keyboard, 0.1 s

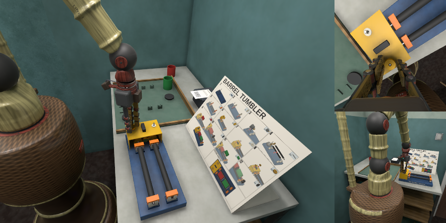R -122 487 520, 1 100 0, -25 0 -97, 32. Base. Camera 604, 3 62 78, 100 -4 0

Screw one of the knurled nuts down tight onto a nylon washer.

> q11
